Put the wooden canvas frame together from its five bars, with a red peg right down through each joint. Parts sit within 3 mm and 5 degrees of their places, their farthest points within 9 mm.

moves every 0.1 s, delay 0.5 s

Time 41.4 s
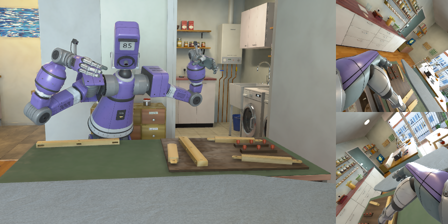C509 R435508572595530502502500400096t515488623i521606624m504606625r487607622e352560608 L551506677465530411406484531096t515512623i521394624m504394625r487393622e544559754

hold
R500497500e494494503 L500497500
R500491501e486482508 L500491501e502493496
R499482501e482471511 L499483501e503487494
R499476501499500500500e482464511 L499477501e504480494
R500472500e484460510 L500473500500500500500e505475495
R500472500e487461508 L500472500e504474496
R499474500e490465508 L500474500e502476497
R500478500e491469508 L500478500e501479498
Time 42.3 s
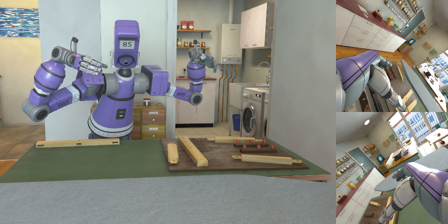C509 R435505573595530502502500400096t515488623i521606624m504606625r487607622e350556609 L551503677465530411406484531096t515512623i521394624m504394625r487393622e544558754

R500479500e492470508 L500479500e501480498
R500483499e493473508 L500482499e500483497
R501489498e493478509 L501488499e498489497
R501498498501500500500e494487507 L501497498e499497497
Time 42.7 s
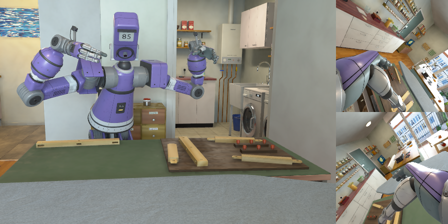C509 R434492573595530502502499400096t515488623i521606624m504606625r487607622e342536614 L550490677465529411406484531096t515512623i521394624m504394625r487393622e546544751

hold
L500500500
hold
hold
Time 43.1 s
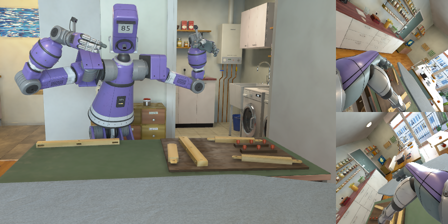C509 R434484573595530502502499400096t515488623i521606624m504606625r487607622e339526617 L550483677465529411406484531096t515512623i521394624m504394625r487393622e546538750

B500500499
B503502490
B508505476
B513508460
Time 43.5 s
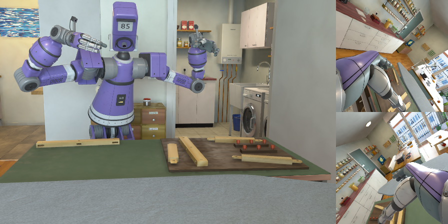C509 R435485572595530502502500400096t515488623i521606624m504606625r487607622e338523618 L551483677465530411406484531096t515512623i521394624m504394625r487393622e546537749

B517510447
B520511437
B522512432
B522512431
B521511435
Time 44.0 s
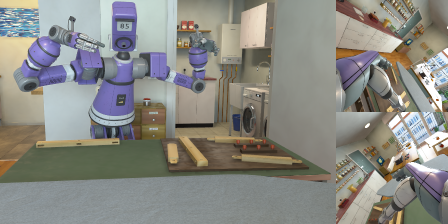C509 R431484572595530499499500400096t515488623i521606624m504606625r487607622e336523621 L550483672462529412407484534096t515512623i521394624m504394625r487393622e549537745

B519510442
B515509452
B511506465
B506503481
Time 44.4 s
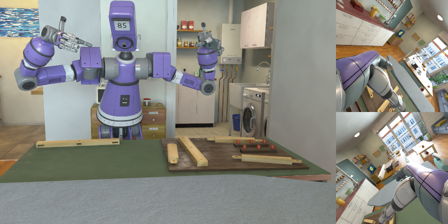C509 R412485568593530479478500402096t515488623i521606624m504606625r487607622e329523638 L550483641445530422417484553096t515512623i521394624m504394625r487393622e564537709

hold
hold
hold
hold
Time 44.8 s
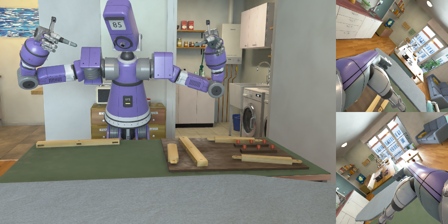C509 R397485567588530464463500407096t515488623i521606624m504606625r487607622e326523649 L545483617433530432427484566096t515512623i521394624m504394625r487393622e570537684

hold
hold
hold
hold
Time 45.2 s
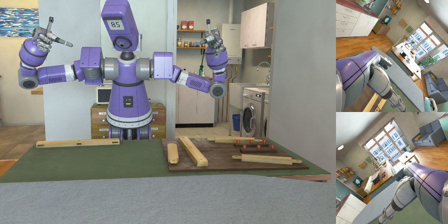C509 R394485568588530462461500408096t515488623i521606624m504606625r487607622e326523650 L543483614431530434428484567096t515512623i521394624m504394625r487393622e570537683

Li499500500m500507500r500502500
Li497500500m500533494r500520501
Li495500500m501555473r501551487
Li495500500m502550457r502562457
Lm502527461r502541448
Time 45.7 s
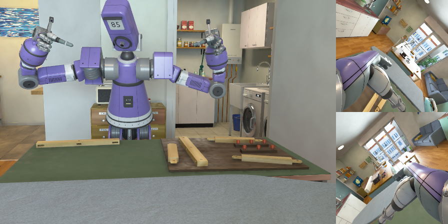C509 R395485568588530462461500408096t515488623i521606624m504606625r487607622e326523650 L544483615431529433428484567096t515512623i521394624m504394625r487393622e570537683

Lr502514463
Lm500502493r501501484
Lm500500495r500500494
hold
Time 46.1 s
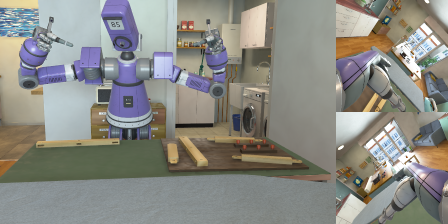C509 R395485568588530462461500408096t515488623i521606624m504606625r487607622e326523650 L544483615431529433428484567079t515512623i517395624m505441609r488433616e570537683

hold
hold
hold
Ri499500500m500495500r500499500
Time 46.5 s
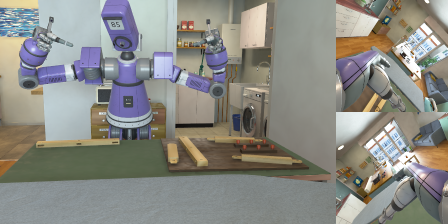C509 R395485568588530462461500408096t515488623i521606624m504606625r487607622e326523650 L544483615431529433428484567072t515512623i515395624m506457577r490460567e570537683

Ri497500500m500471496r500482501
Ri495500500m501447477r501452490
Rm502448460r502438461
Ri497500500m502470456r502457450
Rm501490472r502484462
Rm500499489r501498481
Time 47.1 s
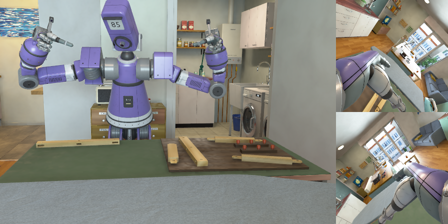C509 R395485568588530462461500408096t515488623i520606624m504596625r487602622e326523650 L544483615431529433428484567072t515512623i515395624m506456575r490460566e570537683

Rm500499497r500500492
hold
Rr500500498
hold
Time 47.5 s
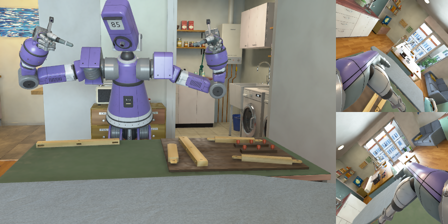C509 R395485568588530462461500408072t515488623i516605624m506545581r489540579e326523650 L544483615431529433428484567072t515512623i515395624m506456575r490460566e570537683

hold
R501500500501500499500
R504501501502498496500
R508502502504496492500e501502499
R512502503507495487500e500501501
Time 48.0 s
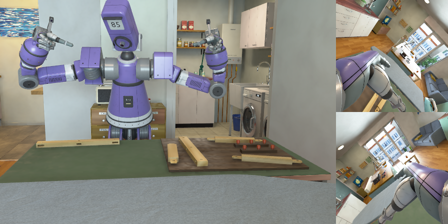C509 R395485568588530462461500408071t515488623i515605624m506543575r490540566e326523650 L544483615431529433428484567072t515512623i515395624m506456575r490460566e570537683

R516503505511494482500e500502501
R519502506514492477500e501505499
R520501507518491472500e501506500
R520500507522490468500e501507500
R518499506526490464500e501508501
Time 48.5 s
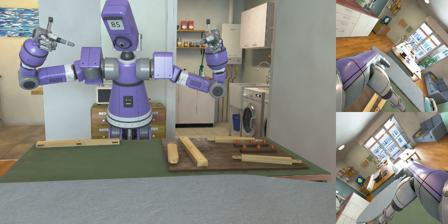C509 R397485568590526466464505407071t515488623i515605624m506543575r490540566e326524649 L544483615431530433428484567072t515512623i515395624m506456575r490460566e570537683

R515498505531490461500e502509500
R511497502536489457500e502509500
R506498497539489455500e502510501
R500501491544490452500e502511502
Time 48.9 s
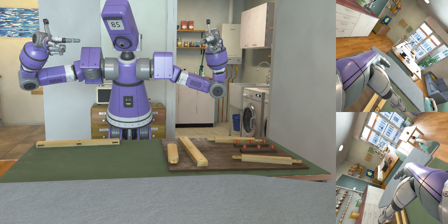C509 R405485571598499479481535408071t515488623i515605624m506543575r490540566e326525650 L544483615431529433428484567072t515512623i515395624m506456575r490460566e570537683

R495506486549490451500e502512503
R491514481553490449500e503512502
R488523476556491448500
R487534473559491447500
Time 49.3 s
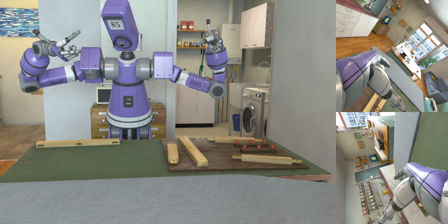C509 R411482574586452482526571435071t515488623i515605624m506543575r490540566e327528650 L544483615431530433428484567072t515512623i515395624m506456575r490460566e570537683

R487545473560492446500
R488559474563494444500
R491567481562497446500
R493573488562500448500
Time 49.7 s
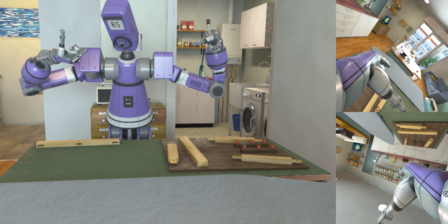C509 R407485564536432436589545502071t515488623i515605624m506543575r490540566e328535651 L544483615431530433428484567072t515512623i515395624m506456575r490460566e570537683

R492572495558505453500
R488567500551509461500e501508510
R483557505543512471500e501508511
R479550510538512480500e500504512
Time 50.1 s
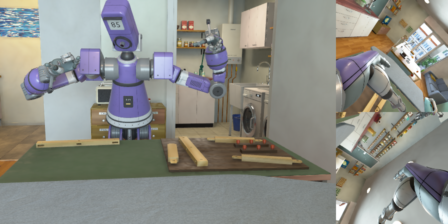C509 R400510552511497401588454512071t515488623i515605624m506543575r490540566e329540654 L544483615431529433428484567072t515512623i515395624m506456575r490460566e570537683

R478542515533510487500e499502512
R481536519529507491500e498501512
R486531523527505492500e498500511
R490525525525503493500e499499509
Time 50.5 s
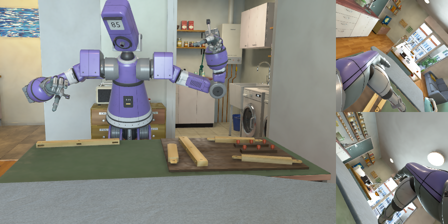C509 R396542551524562425542424450071t515488623i515605624m506543575r490540566e330544658 L544483615431529433428484567072t515512623i515395624m506456575r490460566e570537683

R493521527523500494500e499499509
R496516527520499494500e499499509
R498513526518498494500e499499508
R500509523515497495500e498498507
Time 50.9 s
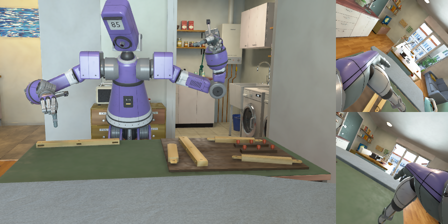C509 R388561559530586458519452415071t515488623i515605624m506543575r490540566e329544663 L544483615431530433428484567072t515512623i515395624m506456575r490460566e570537683

R501506520513497495500e498498505
R501503517510497496500e499498504
R501502513507498497500e500499502
R500501509505499498500
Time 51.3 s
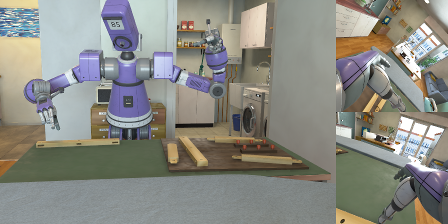C509 R385569571538591485515478404071t515488623i515605624m506543575r490540566e329544667 L544483615431529433428484567072t515512623i515395624m506456575r490460566e570537683

R500501505503499499500
hold
hold
hold
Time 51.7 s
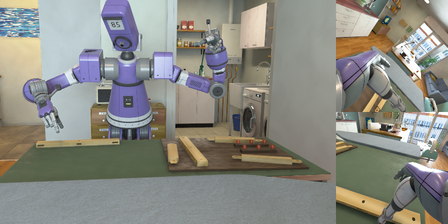C509 R386572581545589505519496402071t515488623i515605624m506543575r490540566e328544670 L544483615431529433428484567072t515512623i515395624m506456575r490460566e570537683

hold
hold
hold
hold
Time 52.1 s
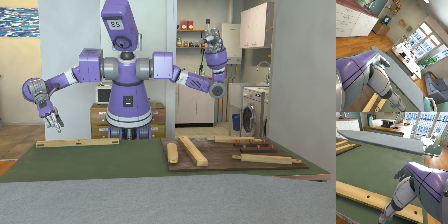C509 R386572583546588509520500402071t515488623i515605624m506543575r490540566e328544670 L544483615431529433428484567072t515512623i515395624m506456575r490460566e570537683

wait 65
R501504500t500505501i500491501 L502506499501501497500t500495502i500511502
R501509500 L505513497502502494500t500489502i500517502
R502512500t500504501i500492501 L509523495503504489500t500489501i500515501
R502513501t500507500i500493500 L512531493505505485500t500488500i500504500
R502513501i500493500 L513533493506505484500t500498500i500499500
R502515501t500505500i500494500 L513534492506506483500t500496500i500507500m500500499r500500499
R502515500t500506500i500494500 L512534492505506482500t500498500i500501500r501500500
R501513500t500506500i500494500 L512533493505505482500i500501500
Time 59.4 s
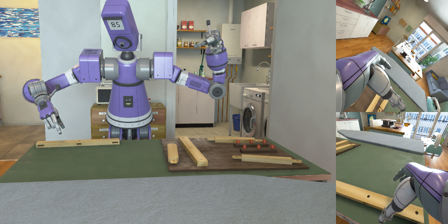C509 R386574583546588509520500402063t515492624i515597625m506543575r490540566e329544670 L545486614432533435428486568062t515507624i515405626m506456575r490460566e569539683

R501512500t500506500i500494500 L512533493506505482500t499500500i500500499
R501511500t500506500i500494500 L512533493506506482500t500494500i501508500m500500499r500500499
R500509500t500506500i500494500 L511533493506506483500t500499500i500499500m500500501r499500500
R500509500t500505500i500495500 L511533492506506483500t500499500m500500501
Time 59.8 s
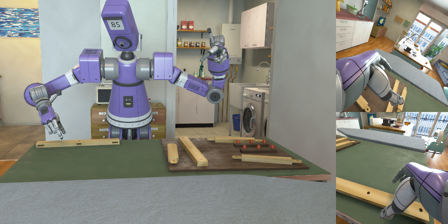C509 R387580584546588509520500402053t515499624i515589625m506543575r490540566e330547671 L550500611437554444432497574050t515499625i515412626m506456574r490460566e567544684

R500508500t500505500i500495500 L511532493505506483500
R500507500t500504500i500495500 L511533493505506482500
R500504500t500504500i500496500 L510533493505505482500
Rt500505500i500496500 L510533493505505483500
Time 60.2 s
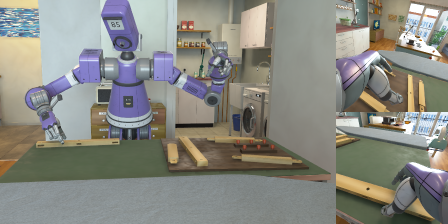C509 R388586584546588509520500402042t515506624i515582625m506543575r490540566e331549671 L556516609450573454440508579044t515495625i515416625m506456574r491460566e564549687

Rt499505500i499496500 L511535492506506482500
Rt499505500i500496500 L511534492506506482500
Rt499505500i500495500 L511535493505506483500
Rt499505500i500495500 L510535493505505483500
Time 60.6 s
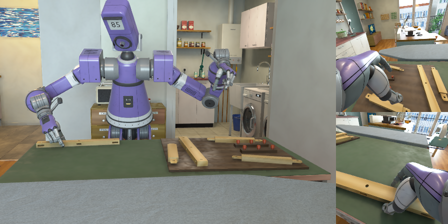C509 R388589584546588509520500402033t516511624i515575625m506543575r490540566e332550672 L562531606467588465451515586045t515494625i515412625m506456574r490460566e562552690

Rt499505500i500495500 L510534493505505483500
Rt499505500i500495500 L509530493505506483500
Rt499501500i500494500 L507527494506506482500
Rt499505499i500495499m500500499 L505523496506506482500
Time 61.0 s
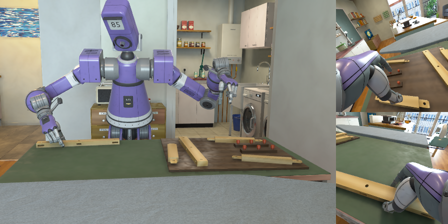C509 R388589583546588509520500402028t516515624i515572625m506543574r490540566e332550672 L567546603489596475463519591045t515494625i515412625m506456574r490460566e561553693

Rt499512498i501489497m500500497r500500497 L503521496505506482500
Rt500519496i502484494 L502518497505505483500
Rt500519496i502484494m500500497r500500497 L502517497505506483500
R501502501t500519496i502483495m500500497r500500497 L502516497505506483500
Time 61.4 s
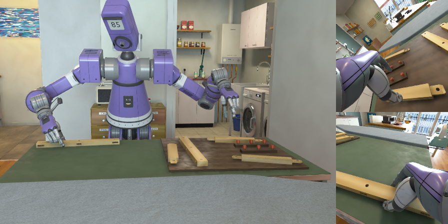C509 R388589583546588509520500402024t516517625i515568626m506543574r490540566e332550672 L573561600513598483477520595045t515494625i515412625m506456574r490460566e559554697

R507502501m500500497r500500497 L502515497506506483500
R515502501m500500497r500500497 L501514498506506483500
R525502502 L501515498505506483500
R532502502m500500497r500501497 L502515498505505484500e503496498
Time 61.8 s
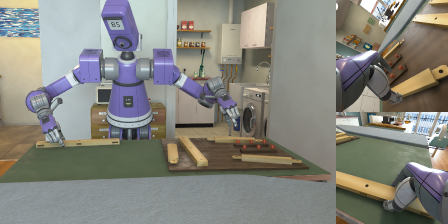C509 R388589583546588509520500402021t516518624i515566625m506543572r490540564e332550672 L575570599538592489490515598045t515494625i515412625m506456574r490460566e560553698

R536502503 L502512498504504487500
R537502503i503482495m500500497r500501498 L501508499503503491500
R536502503
R535502503m500501498r500501499 L500501500500501499500
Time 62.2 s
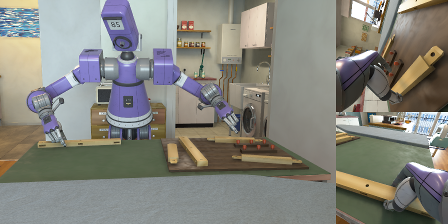C509 R390589584546588509520500402021t516519624i515567625m506543568r490540560e332551671 L577576598560580493502508600045t515494625i515412625m506456574r490460566e561551698

R528502502
R520502502
R512502501
hold
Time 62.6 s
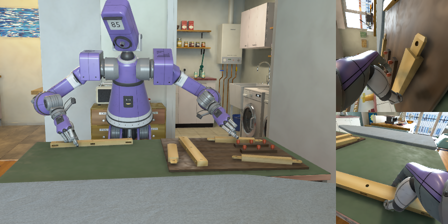C509 R406589585546588509520500402021t515519624i515567625m506543565r490541557e338559665 L578581597574567493510500600045t515494625i515412625m506456574r490460566e562550697

hold
hold
Rt501509499i501491498 L500506500t500497500i500505500
Rt501500500i500499500 L499511500
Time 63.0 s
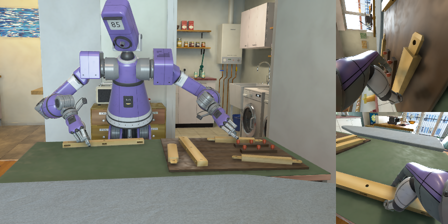C509 R416589585546588509520500402021t515519624i515567625m506544563r490542556e343564662 L578581597574566492510500599045t515494625i515412625m506456574r490460566e562550698

R500501501t500499500i500501500 L499512500
Rt500499500i500502500 L499511501t500497500i500505500
Rt499499500i500503500 L499506501i500505500
R501500500t500498500i500503500 Lt500498500i500505500
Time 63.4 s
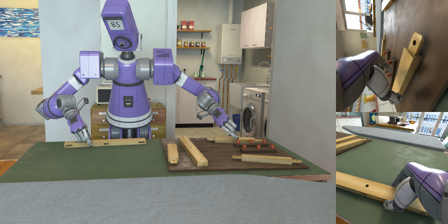C509 R417589585546588509520500402022t515519624i515567625m506544563r490542556e343565661 L578582597574567492510500599044t515493625i515413625m506456574r490460566e562550698

Rt499491500i500513500m500499504r500499504 Lt500497500i500505500
R500499500t499487500i500517500m500499507r500499505 Lt500497500i500505500
R500498500t499491500m500499507r500498506 Lt500496500i500505500
R500496500t500498500i500505500m500500506r500499505 Lt500496500i500505500
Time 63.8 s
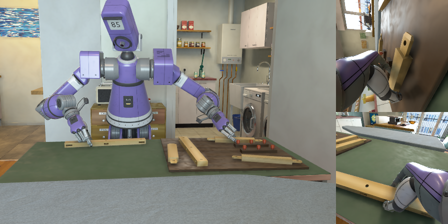C509 R417589585546588509520500402025t516517624i515569625m506544563r490542556e343565662 L578586598574566492510500599037t515490625i515420626m506456574r490460566e560552698

R500487500t500503500i500499500m500500504r500500504 Lt500496500i500505500
R499479498500499501500t500505500r500500503 Lt500495500i500506500
R495480489498495503500 Lt500495500i500506500
R491485479495490506500 Lt500494500i500506500
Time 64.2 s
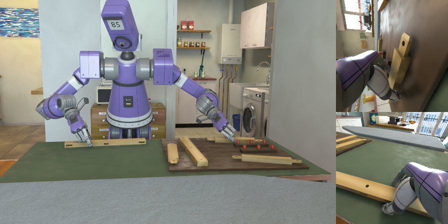C509 R417588585546588509520500402043t515506624i515585626m506543570r490541561e343565661 L578586598574566492510500599030t515486625i515426626m506456574r490460566e560552698

R488491472494487507500 Lt500495499i500505499
R487496470494485508500m500500501 Lt501489498i501510497m500500497r500499498
R487497471494485508500 L500494500t501484496i502516495r500500497
R487497471493485508500 L500487500t501483496m500500497
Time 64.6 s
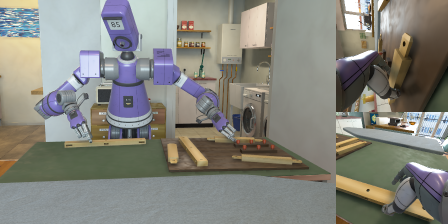C509 R416581584544589509523499403039t515510624i515584626m506543574r490540566e342562657 L578586598574566492510500599023t515482625i515431626m506456574r490460566e560552698

R487498472493485508500 L498479499t501482496i502517495m500500497r500500497
R487498472493485509500 L492474497500501500500m500500497r500500497
R488498472493485509500 L476479492500505500500m500500497
R488498472493485508500 L460490488501508500500m500500497r500499497e507494482
